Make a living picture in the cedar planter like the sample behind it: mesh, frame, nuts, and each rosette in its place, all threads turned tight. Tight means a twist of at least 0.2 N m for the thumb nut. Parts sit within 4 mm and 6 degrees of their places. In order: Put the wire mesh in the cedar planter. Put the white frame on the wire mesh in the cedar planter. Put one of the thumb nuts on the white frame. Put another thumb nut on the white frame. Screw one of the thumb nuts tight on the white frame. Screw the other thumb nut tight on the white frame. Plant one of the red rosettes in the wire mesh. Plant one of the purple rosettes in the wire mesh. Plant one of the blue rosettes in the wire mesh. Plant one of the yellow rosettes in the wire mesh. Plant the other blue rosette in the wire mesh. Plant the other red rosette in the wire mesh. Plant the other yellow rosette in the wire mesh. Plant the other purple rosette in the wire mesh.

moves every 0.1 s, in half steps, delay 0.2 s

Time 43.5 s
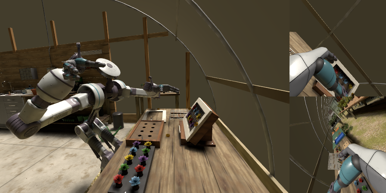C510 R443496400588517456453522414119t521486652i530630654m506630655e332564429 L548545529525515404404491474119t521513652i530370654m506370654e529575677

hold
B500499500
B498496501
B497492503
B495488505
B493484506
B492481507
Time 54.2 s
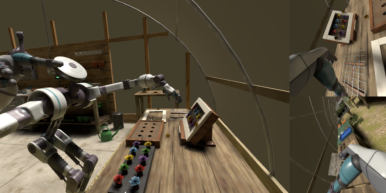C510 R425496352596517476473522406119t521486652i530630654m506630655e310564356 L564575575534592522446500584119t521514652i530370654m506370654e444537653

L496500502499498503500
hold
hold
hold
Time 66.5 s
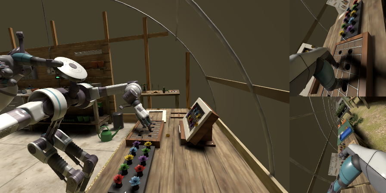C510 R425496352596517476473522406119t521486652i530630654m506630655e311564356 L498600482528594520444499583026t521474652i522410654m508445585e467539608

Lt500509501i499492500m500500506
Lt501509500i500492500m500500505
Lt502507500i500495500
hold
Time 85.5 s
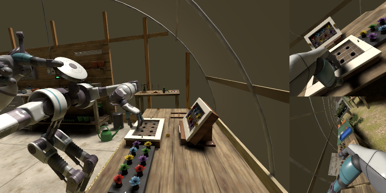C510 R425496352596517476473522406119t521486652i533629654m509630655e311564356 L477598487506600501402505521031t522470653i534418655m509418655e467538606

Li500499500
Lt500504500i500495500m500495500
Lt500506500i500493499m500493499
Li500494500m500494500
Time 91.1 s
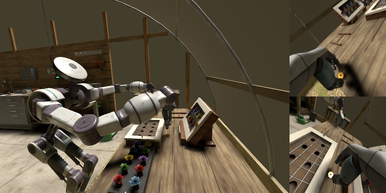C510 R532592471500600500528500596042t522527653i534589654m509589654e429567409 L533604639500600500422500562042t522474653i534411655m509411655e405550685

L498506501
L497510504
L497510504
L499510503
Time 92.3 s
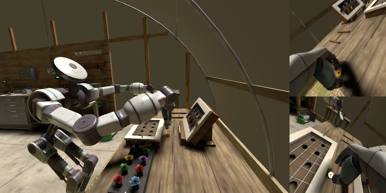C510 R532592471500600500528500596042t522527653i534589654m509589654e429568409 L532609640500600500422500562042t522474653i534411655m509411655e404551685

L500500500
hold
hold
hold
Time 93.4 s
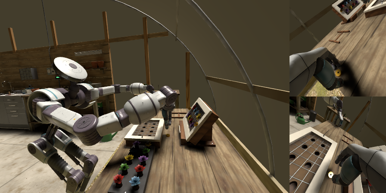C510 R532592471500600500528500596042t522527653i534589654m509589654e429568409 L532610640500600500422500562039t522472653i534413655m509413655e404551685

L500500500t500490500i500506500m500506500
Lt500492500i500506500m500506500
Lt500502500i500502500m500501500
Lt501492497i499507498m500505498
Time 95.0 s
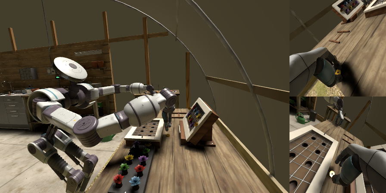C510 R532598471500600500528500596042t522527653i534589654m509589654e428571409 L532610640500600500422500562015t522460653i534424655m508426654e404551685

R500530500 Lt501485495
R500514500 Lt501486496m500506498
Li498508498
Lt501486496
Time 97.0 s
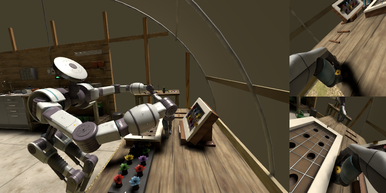C510 R532609471501600500528500596042t521527653i534589654m509589654e426577409 L532610640500600500422500562015t522461653i534424655m509426654e404551685

Rt500499500
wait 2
Rt500502500i500499500m500498500
Rt500506500i500495500m500495500
Rt500509500i500492500m500491500
Rt500511500i500490500m500490500
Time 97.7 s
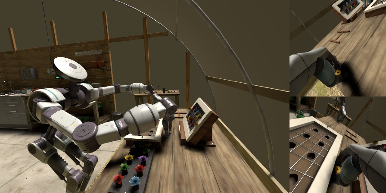C510 R532609471501600500528500596039t521528653i534588654m509587654e426577409 L532610640500600500422500562015t522461653i534424655m509426654e404551685

Rt500510500i500489500m500490500
Rt500507498i500497499m500497499
Rt502518494i499493497m499492496
Rt503528490i498489496m499488494
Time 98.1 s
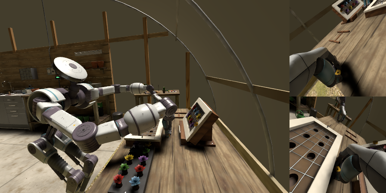C510 R532609471501600500528500596019t522538654i534577655m509578655e426577409 L532610640500600500422500562015t522461653i534424655m509426654e404551685

Rt503527490i498487496m499486494
Rt502527490i498486496m499486494
Ri498485495m499485494
hold
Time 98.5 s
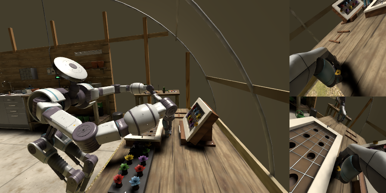C510 R532609471501600500528500596016t522541652i534578654m509578654e426577409 L532610640500600500422500562015t522461653i534424655m509426654e404551685

hold
R500480500 L500480500
R500458500 L499456498
R495432498 L495432491t501483495i499510497
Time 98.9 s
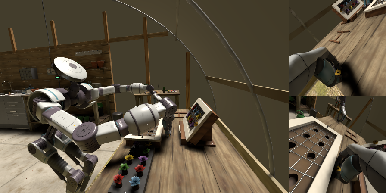C510 R532608471500600500528500596016t522541652i534577654m509577654e426576409 L532609640500600500422500562015t522461653i534424655m509426654e404551685

R488422495500502500500 L494422479t501485496i499509497
R480424488500510500500 L488430450
R473436482500520500500e476474458 L484448421
R467450474501528502500 L480468400500502500500
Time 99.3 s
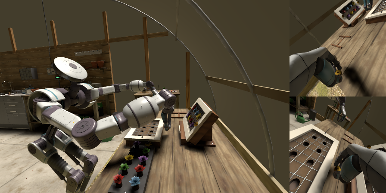C510 R530592470501600500531500595016t522541652i534577654m509577654e426570407 L531594635500600500422501562015t522461653i534425655m509426654e404549685

R460456471500534500500 L477480393t502483495i498510497m499507498e516492492
R452462468500536500500 L476490391t502480494i498511496m499508497e521492489
R450464467502536499500 L477492393500502500500t502478493i498512496m499509497e525490487
R447472466503536501500 L477492393t502479493
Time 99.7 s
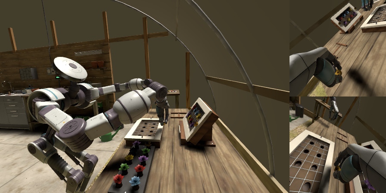C510 R522583464501600499552500585016t522541652i534577654m509577654e417567394 L526589613501600500422500563015t522460653i534425655m508426654e408547683

R446476465501536502500 L479490392498502501500t502480493i497511496m500508496
R446482465501536502500 L479490392t502481494
R448490464500536500500 L477490393t502482494
R448498464500536500500 L477490393500502500500m500508497e544486471
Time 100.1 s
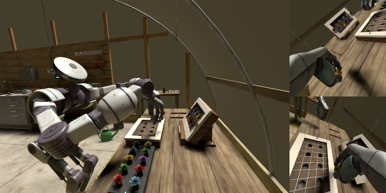C510 R510578457500600500573500568016t522541652i534577654m509577654e405566382 L521587590500600500423500564014t522460653i534424655m508426654e415546679

R446504465501536502500 L477490393t502481494
R446510465501536502500 L478488390t502480493i498512496
R447514466500536500500 L477492393498502501500t502482494i498511496
R457516473500532500500e448496468 L479490392t502480493i498512496e553488455
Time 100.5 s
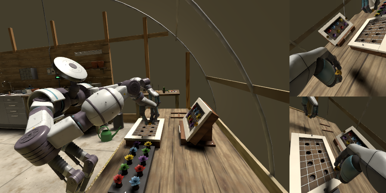C510 R499578449500600500589500546016t522541652i534577654m509577654e392566373 L516585567500600500423500564014t522460653i534424654m508426654e425544672

R469522480500526500500 L477490393500502500500e555480449
R478528484498514501500 L477490393t501483495i498510497m500507497
R483534489499506503500 L478492395t502482494i498511496m500508496
R490534494 L480496400t501484495i498510496m500507497
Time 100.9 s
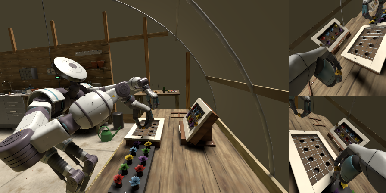C510 R491583444500600500596500529016t522541652i534577654m509577654e383566368 L511583544500600500424500565014t522460652i534424655m508425654e437541661

R496530497500500500500 L482502412t501487496i498509497m500506498e546492445
R499520498 L486516438500502500500e529496465
L492528462t501486495e517504480
L498532483t501485496
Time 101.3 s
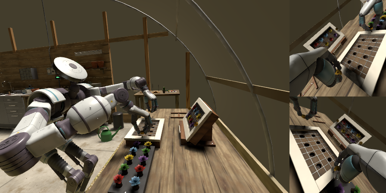C510 R490589443499600500596501528016t522541652i534577654m509577654e380569367 L508584525500600501424500566015t522460652i534424654m509425654e447540650

R499500503 L497534495i498510497m500507497
L501518497497500499500
hold
hold
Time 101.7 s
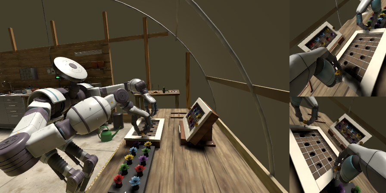C510 R490589443500600500596500528016t522541652i534577654m509577654e380568367 L507590523500600500425500566015t522460653i534424654m509426654e448542648

L498500501
hold
hold
Lt501486496i499509497m500506498
L498502501503500501500
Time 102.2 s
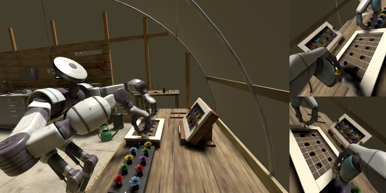C510 R490589443500600500596500528016t522541652i534577654m509577654e380568367 L507590523501600499425501566015t522461653i534424654m509426654e448542649

Rt501527490 L498504501t501487496
L498506501i498508497
L498508501
L500508500
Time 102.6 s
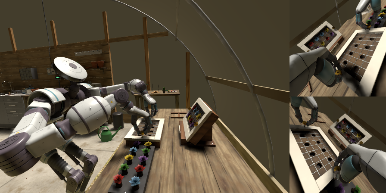C510 R490589443500600500596500528016t521541652i534577654m509577654e380568367 L507590523500600501425500566015t522461653i534425654m509426654e448542648

L500508500
L500510500t501485496m500506497
L500510500
L500498500t502484495i498509497m499507497
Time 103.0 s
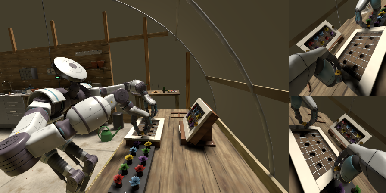C510 R490589443500600500596500528016t521541652i534577654m509577654e380568367 L507592523500600500425500566015t522461653i534424654m509426654e448543649

Lt501485495m499506497
hold
hold
hold
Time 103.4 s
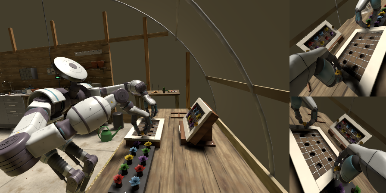C510 R490589443500600500596500528016t521541652i534577654m509577654e380568367 L507592523500600500425500566015t522460652i534424654m508426654e448543649

hold
L499496498t502482495i498510497m500507497
L499492498t502482494i498511497m500508497
L499492498
L500496500
hold
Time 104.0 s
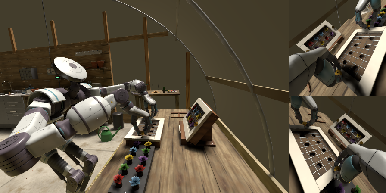C510 R490589443500600500596500528016t521541652i534577654m509577654e380568367 L507591523500600501425500566014t522460652i534424654m508426654e448543648

Lt501484495
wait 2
L501502502t501485495i498510496m500507497
L501506502
L498510501
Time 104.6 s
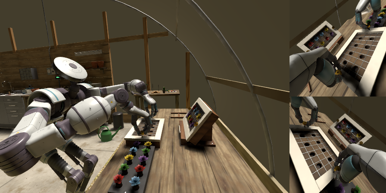C510 R490589443500600500596500528016t521541652i534577654m509577654e380568367 L507591523500600500425500566014t522460652i534424655m508426654e448543648

L498512501
L500512500t502482495i498510497m500508497
L500498500t502477493i498513496m500510496
L500490500
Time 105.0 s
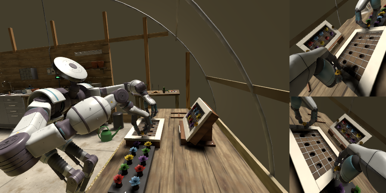C510 R490589443500600500596500528016t521541652i534577654m509577654e380568367 L507593523500600500425500566015t522460652i534425654m508426654e448544649

hold
Lt502478492
hold
hold
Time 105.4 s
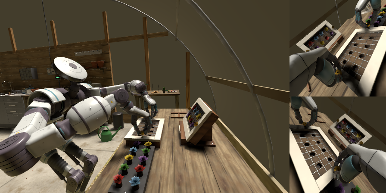C510 R490589443500600500596500528016t521541652i534577654m509577654e380568367 L507592523500600501425500566014t522460652i535425654m508426654e448544648

Lt502484495i497511497m500508497
L500502500t501486496i497510497m500507497
Lt501487496
L500504500t501487496i498509496m500506497
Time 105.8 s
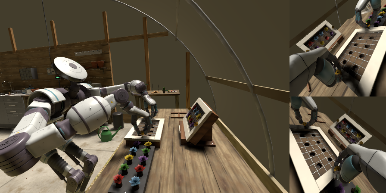C510 R490589443500600500596500528016t521541652i534577654m509577654e380568367 L507592523500600500425500566014t522460652i534424655m509425654e448544648

L500504500t501488497i498509497
Lt501487496m500505498
L498504501t501484495i498509497m500506498
hold
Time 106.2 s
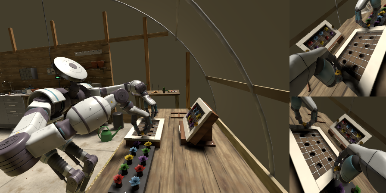C510 R490589443500600500596500528016t521541652i534577654m509577654e380568367 L507593523500600500425500566015t522461653i534425654m509426654e448544648

L500504500
L500504500m500507497
L500504500i498510497
L498504501
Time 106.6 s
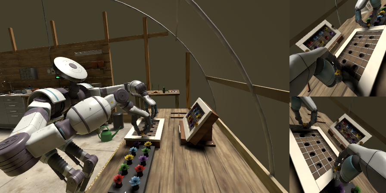C510 R490589443500600500596500528016t521541652i534577654m509577654e380568367 L507594523500600500425500566015t522460652i534424654m509426654e448545648

Lt502484495
Lt502481494i498512496m500508497
L500504500t502479493i498513496m499509496
Lt503476492i498514495m499511496
hold
Lm500510496
Lt502477492m500509496
hold
L499500503t502479493i497512496m500508496
L500500500
L500500500
L500496500t502482494i498511496m500507497
